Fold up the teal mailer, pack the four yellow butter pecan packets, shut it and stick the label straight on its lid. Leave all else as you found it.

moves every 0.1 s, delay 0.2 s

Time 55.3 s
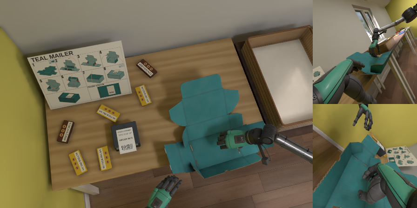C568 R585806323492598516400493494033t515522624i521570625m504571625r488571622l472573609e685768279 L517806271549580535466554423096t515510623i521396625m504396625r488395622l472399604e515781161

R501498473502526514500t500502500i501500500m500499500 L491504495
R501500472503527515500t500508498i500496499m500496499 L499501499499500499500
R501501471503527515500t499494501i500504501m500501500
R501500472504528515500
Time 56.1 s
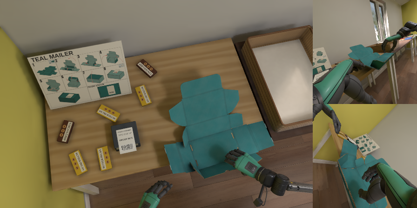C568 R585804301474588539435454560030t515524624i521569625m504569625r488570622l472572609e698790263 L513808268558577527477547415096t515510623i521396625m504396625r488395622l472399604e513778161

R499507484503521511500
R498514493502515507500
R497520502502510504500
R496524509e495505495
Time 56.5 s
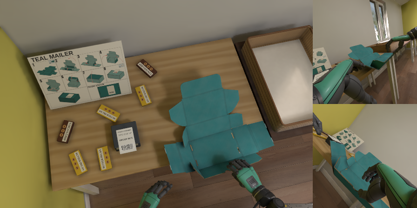C568 R585806296473583548458445572030t515524624i521569625m504569625r488570622l472572609e692803252 L513808268558577527477547415096t515510623i521396625m504396625r488395622l472398604e513778161

R496526512e498501499
R497519511
R498511506t500502500i500498500m500499500r500498500l500498500
R499504502t500505500i500495500m500496500r500495500l500495500
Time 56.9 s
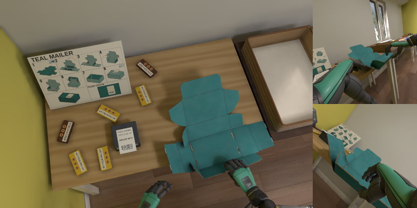C568 R583816301474583550461444573029t515524624i521569625m504569625r488570622l472572609e690804250 L513808268558577527477547415096t515510623i521396625m504396625r488395622l472398604e513778161

Rt500505500r500495500
Rt500505500i500495500m500496500r500495500l501495500
Rt500504500i500495500m500496500r500495500l501494500
Rt500504500i500495500m500496500r500495500l500494500
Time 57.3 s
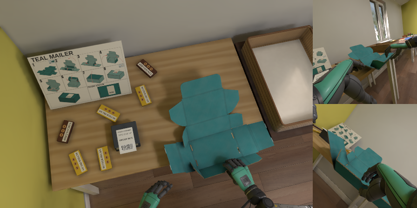C568 R583816301474583550461444573020t515529624i521564625m504565625r488565622l472567609e690805250 L513808268558577527477547415096t515510623i521396625m504396625r488395622l472398604e513778161

Rt500504500i500495500m500496500r500495500l500495500
Rt500504500i500495500m500496500r500495500l500495500
Rt500505500i500495500m500496500r500495500l500494500
Rt500505500i500494500m500496500r500494500l500494500
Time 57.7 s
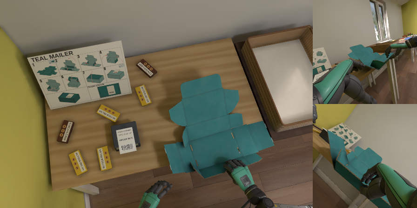C568 R583816301474583550461444573010t515534624i521558626m504560625r488558622l472560609e690805250 L513808268558577527477547415096t515510623i521396625m504396625r488395622l472398604e513778161

Rt500505500i500494500m500496500r500494500l500495500
Rt500501500m500496500
Rt500500499i500499499m500495500
Rm500495500
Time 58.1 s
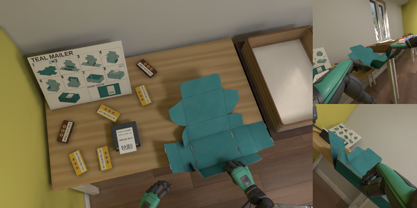C568 R583816301474583550461444573002t515536625i521553626m504555625r488551622l472553609e690805250 L513808268558577527477547415096t515510623i521396625m504396625r488395622l472398604e513778161

Rt500508498i500494498m500500499r500496500l500496500
Rt502521493i499487496m500499498
Rt503531487i498481493m500496497
Rt504534483i497477490m500494497r501495497
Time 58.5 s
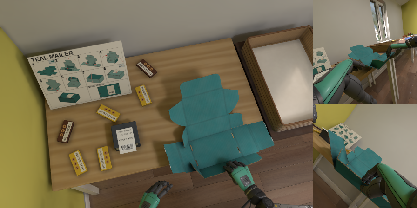C568 R583816301474583550461444573000t515538624i522553626m504552624r487549622l472550610e690805250 L513808268558577527477547415096t515510623i521396625m504396625r488395622l472398604e513778161

Ri497477489r501493497
Rr501494497
hold
hold
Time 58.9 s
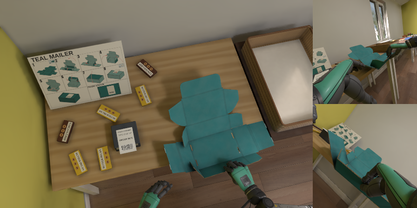C568 R583816301473582550461443573000t516540624i521552626m504551623r487547622l472549609e690805250 L513808268558577527477547415096t515510623i521396625m504396625r488395622l472398604e513778161

hold
hold
L500499498
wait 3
R501500509499499500500
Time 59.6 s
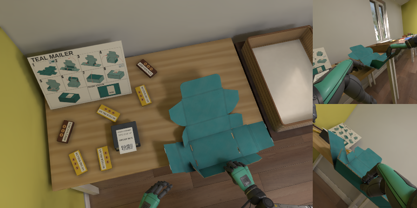C568 R583816301473582550461443573000t516540624i522552626m504551623r487547622l472549609e690805250 L513808267558577527477547415096t515510623i521396625m504396625r488395622l472398604e513778161

R502500517499497500500 L500500501499499499500e503506501
R503499523500496500500 L500502509495493493500e504511504
R503500523500496500500 L500505518490487486500
R503500523500496500500t502532484i497477489 L500507524487483482500
R502500521500496500500 L499508526486482481500
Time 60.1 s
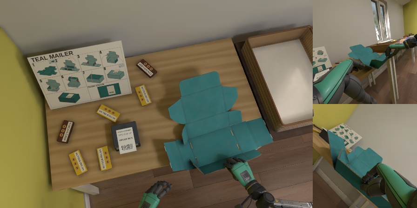C568 R584816308472583548458444571000t516540624i522552626m504551623r487547622l472549609e692802253 L513808270561574528485545412096t515510623i521396625m504396625r488395622l472398604e514780162

R502499514 L499508526486481481500
L499508525487481481500
L500509524487480481500e488489508
L500509525487481481500e484485511
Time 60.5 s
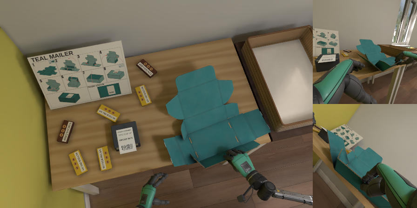C568 R585816315470583547455444570000t516540624i522552626m504551623r487547622l472549609e694800255 L513811280572562531518527405096t515510623i521396625m504396625r488395622l472398604e510779165

L500509532488484484500
L500509540491488488500
L507508550495493493500
L514508552
